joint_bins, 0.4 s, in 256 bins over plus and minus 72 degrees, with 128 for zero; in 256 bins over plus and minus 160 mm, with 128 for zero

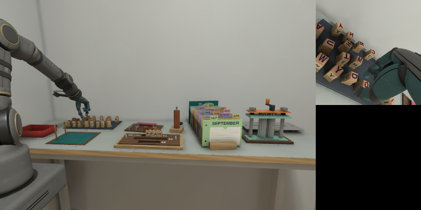R joints -37 16 -32 109 -15 24 34, 537 34 78, -1 -3 -100, 97 -25 0, 12, tips 12 22 105, 13 56 106, 6 36 62. Torso joints 441. Base. Camera -308 -474 292, 98 12 -18, 12 -99 -2

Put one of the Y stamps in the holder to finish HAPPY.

120 135 123 124 130 127 134 36 128 128 128 128 128 128 128 128 128 128 128 128 128
